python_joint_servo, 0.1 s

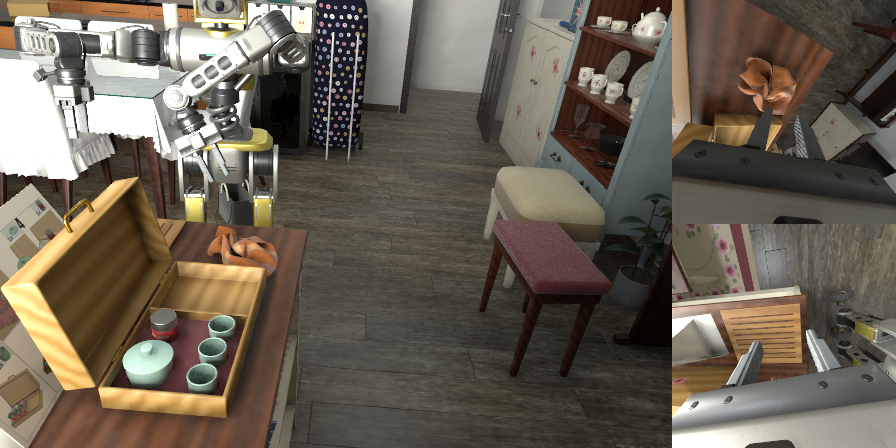R joints 112 82 -103 125 -86 91 -48, 354 -334 271, 10 0 -99, -99 0 -10, 61. L joints 113 -8 -126 87 -79 80 87, 444 26 199, 23 45 -86, -9 89 44, 32. Torso joints 475. Base. Camera 1645 204 726, -87 10 -48, 8 100 6
right.servo_j([1.949, 1.428, -1.790, 2.173, -1.509, 1.594, -0.830])
right.gripper.move(0.061)
left.servo_j([1.973, -0.134, -2.202, 1.512, -1.374, 1.403, 1.514])
left.gripper.move(0.032)
torso.move(0.475)
base.move(0.000, 0.000, 0.000)

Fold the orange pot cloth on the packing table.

left.servo_j([1.792, -0.200, -2.146, 1.409, -1.524, 1.548, 1.991])
